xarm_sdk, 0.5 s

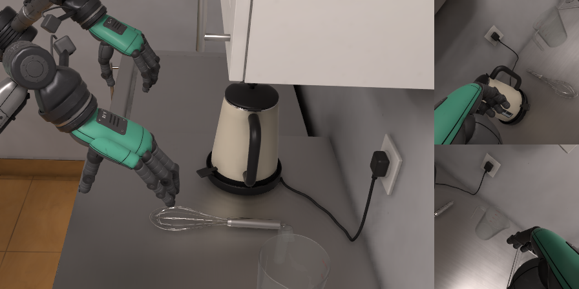R 585 -184 318, 0 0 -100, 100 0 0, 96, tips 15 -12 123, 21 106 124, 4 106 125, -13 107 122, -28 104 102. L 549 193 267, 10 8 -99, -96 27 -7, 60, tips 15 -9 124, 21 -84 126, 4 -84 125, -12 -85 122, -27 -91 108. Camera 659 -763 821, 6 80 -59, 100 -4 6
right.set_servo_cartesian([585.1, -183.5, 317.7, -179.9, 0.0, 90.0])
right.set_gripper_position(850)
right.move_thumb(14.9, -12.0, 123.1)
right.move_index(21.1, 105.6, 124.2)
right.move_middle(3.9, 106.3, 125.3)
right.move_ring(-12.6, 106.7, 121.6)
right.move_little(-28.1, 104.3, 102.2)
left.set_servo_cartesian([549.2, 192.6, 266.5, -175.9, 5.8, -105.4])
left.set_gripper_position(535)
left.move_thumb(15.2, -9.0, 124.4)
left.move_index(20.9, -84.4, 125.6)
left.move_middle(4.1, -84.5, 125.3)
left.move_ring(-12.4, -84.7, 121.6)
left.move_little(-27.5, -91.2, 108.4)

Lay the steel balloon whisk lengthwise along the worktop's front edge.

right.set_servo_cartesian([584.5, -183.1, 318.3, -179.9, 0.0, 90.1])
left.set_servo_cartesian([624.0, 141.9, 210.6, -172.1, 14.8, -125.3])
left.set_gripper_position(400)
left.move_thumb(14.7, -13.4, 123.7)
left.move_index(20.9, -80.6, 125.1)
left.move_middle(4.1, -80.9, 124.8)
left.move_ring(-12.5, -80.7, 121.6)
left.move_little(-27.5, -83.2, 109.4)
